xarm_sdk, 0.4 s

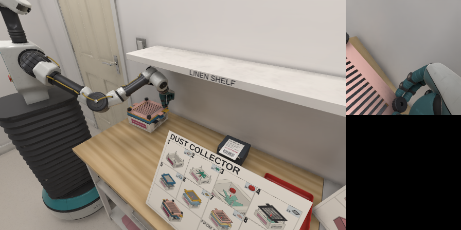R 540 -510 112, -1 -1 -100, 88 48 -1, 22, tips 15 28 125, 24 65 126, 7 65 126, -10 40 66, -21 39 60. Base. Camera -52 -1222 647, 56 61 -55, 73 -68 -1
arm.set_servo_cartesian([540.2, -509.9, 112.4, -179.3, 0.1, 118.9])
arm.set_gripper_position(199)
arm.move_thumb(14.7, 27.7, 124.8)
arm.move_index(23.6, 65.2, 125.9)
arm.move_middle(6.7, 65.0, 125.7)
arm.move_ring(-9.8, 40.1, 65.7)
arm.move_little(-21.4, 39.2, 59.5)
base.move(0.0, 0.0, 0.0)

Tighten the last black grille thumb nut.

arm.set_servo_cartesian([540.1, -509.5, 113.6, -179.5, 0.0, 103.6])
arm.set_gripper_position(11)
arm.move_thumb(17.8, 54.6, 114.9)
arm.move_index(21.8, 50.7, 121.1)
arm.move_middle(5.5, 52.8, 119.9)
arm.move_ring(-9.8, 40.1, 62.8)
arm.move_little(-21.0, 39.2, 56.5)
base.move(-0.1, 0.0, 0.0)
